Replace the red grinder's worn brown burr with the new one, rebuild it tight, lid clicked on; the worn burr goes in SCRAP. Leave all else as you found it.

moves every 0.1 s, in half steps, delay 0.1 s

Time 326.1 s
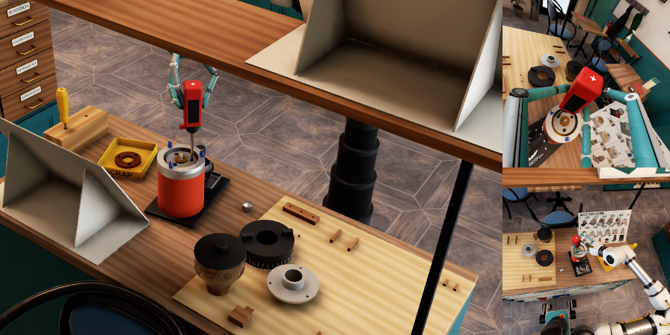C536 R472713600508553416401494487032t500459696i511508696m490507695e470679749

hold
hold
R503510499
hold
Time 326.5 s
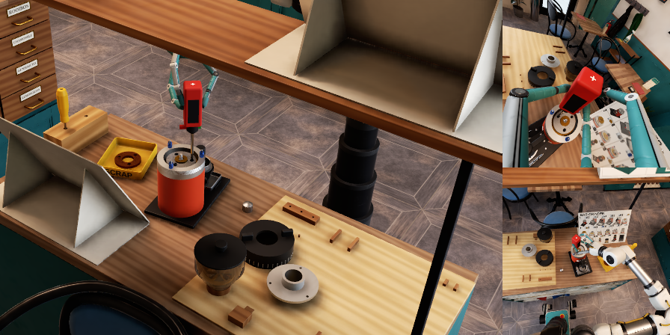C536 R472713600508553416401494487032t500459696i511508696m490507695e470679749

R503510499
hold
hold
R502512501
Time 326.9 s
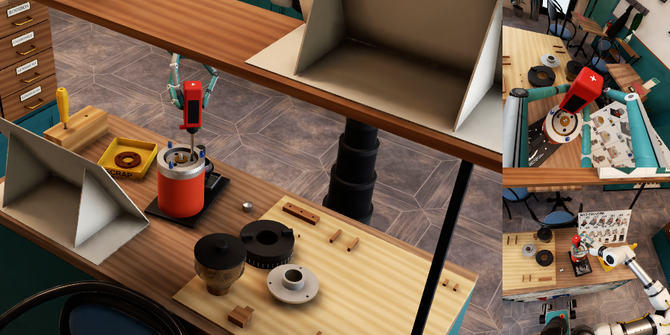C536 R472713600508553416401494487032t500459696i511508696m490507696e470679749

hold
R503510499
R503510499
Rt500553485i462478476m535477477
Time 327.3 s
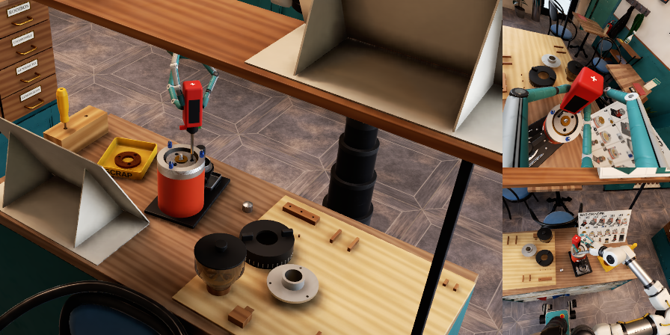C536 R473713600510553416401494485032t500460695i514508697m492509696e470679749

R501510498
Rt500551487i461475475m532474477
Ri472472480m530470477
hold
hold
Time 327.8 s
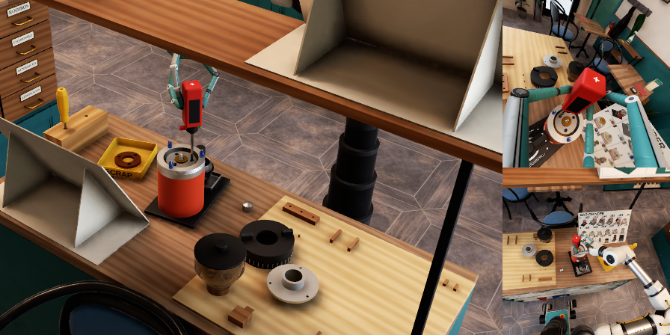C536 R473713600510554416401495484029t500463694i507512695m495512696e470679749

R496500498i473471480
R496494498500504504500
R497490497500500504500
R497488497500494504500i474470481m529469477
R497486497500488504500
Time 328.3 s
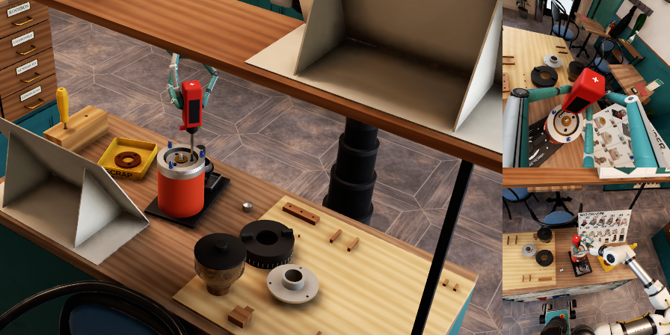C536 R473713600511554417402495483029t500463695i506511695m494511696e470679749

R498486495498484504500i476471482
R498486495498482504500i471476479m532475477
R500486494497482503500
R500486494497482503500i473476481m532476478
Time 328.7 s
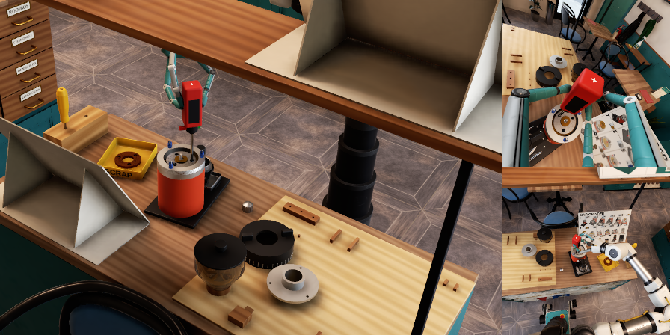C536 R473713599520555419404494472028t500463696i502511694m493511695e469679746

R500486494497482503500i475474481m533474477
hold
hold
R504492502499496502500i477472482
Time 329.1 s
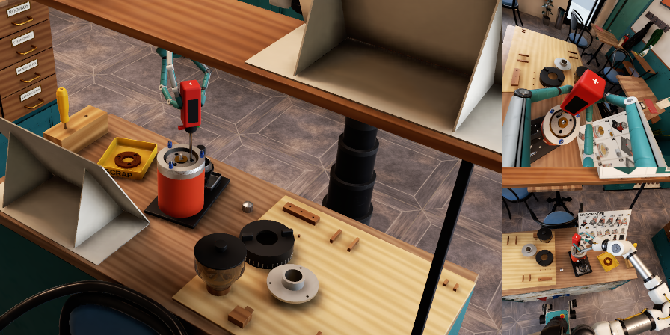C536 R472711598526554420407493465029t500464697i502513694m494512695e468679744

hold
R504498502500500500500
hold
hold
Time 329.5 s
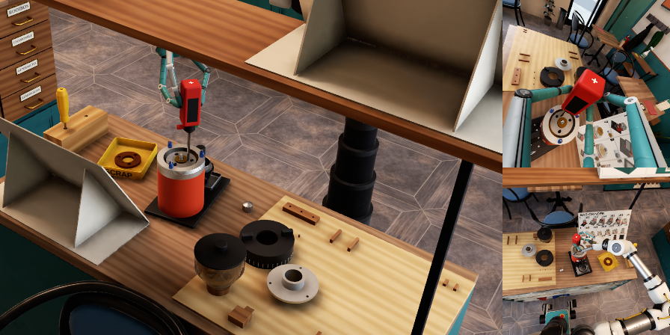C536 R472711598526554420407493464029t500464697i502513694m494512695e468679744

Rt500549484i476471481m532472478
R504494500
R503482499
R501470498i477470482
R491466494500508500500
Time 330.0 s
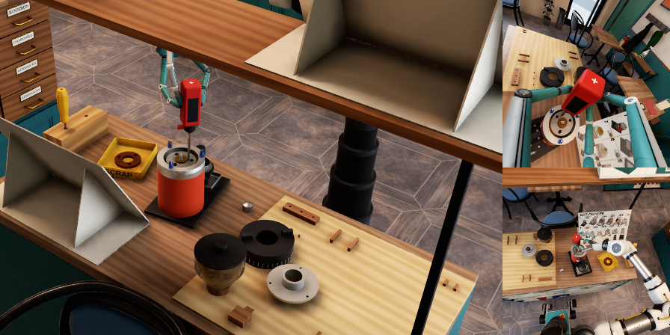C536 R472710598526554420407493465029t500464697i502512694m494512695e468679744

R480474490500516500500
R469482485500524500500m531471479
R462488482500526500500
R464492483500526500500
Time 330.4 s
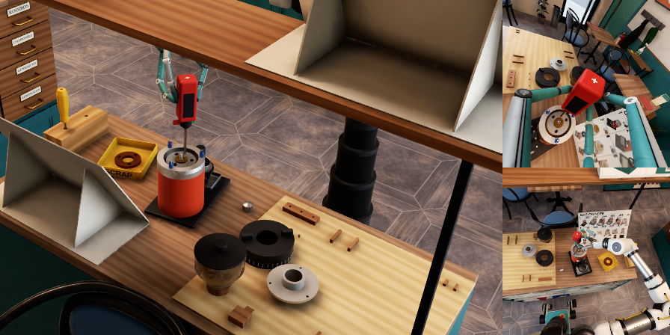C536 R468707596520554418404493472029t500464697i502512694m494512695e467678743

R469496485500522500500
R480496490500516500500
Rt500550483i478469482
hold
